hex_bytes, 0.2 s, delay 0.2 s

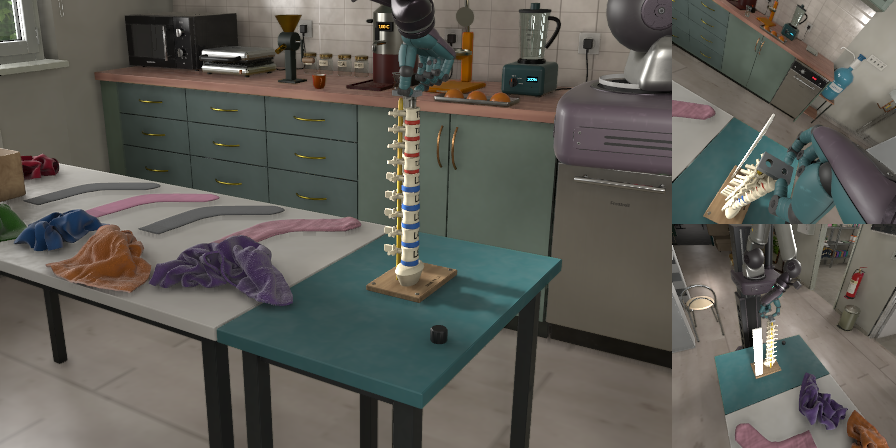R 131 208 1302, -11 99 7, 56 0 83, 10, tips 18 29 106, 18 63 108, 6 45 63, -10 42 56, -22 42 50. Base. Camera 561, 0 32 95, 100 1 0

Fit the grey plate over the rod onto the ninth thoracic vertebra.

7FB7FD830800800800FFF800800800800800800800800800800800800800800800800800800
